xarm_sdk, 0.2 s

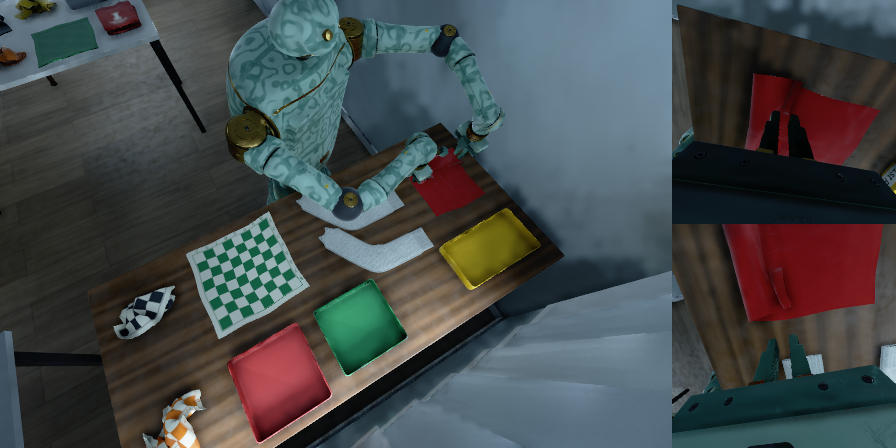R 471 108 85, 1 22 -97, 89 -44 -9, 16. L 566 299 82, -10 4 -99, 90 -43 -11, 13. Base. Camera 587 -554 1005, -24 35 -91, 83 56 0
right.set_servo_cartesian([470.9, 108.4, 85.5, -174.6, -11.7, 62.7])
right.set_gripper_position(124)
left.set_servo_cartesian([566.2, 298.9, 82.1, -173.7, 0.2, 64.3])
left.set_gripper_position(103)
base.move(0.0, 0.0, 0.0)

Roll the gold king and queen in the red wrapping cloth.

right.set_servo_cartesian([470.5, 108.7, 85.7, -174.6, -11.7, 62.7])
left.set_servo_cartesian([546.0, 282.9, 80.2, -176.3, 0.4, 64.3])
base.move(-0.1, -0.1, 0.0)
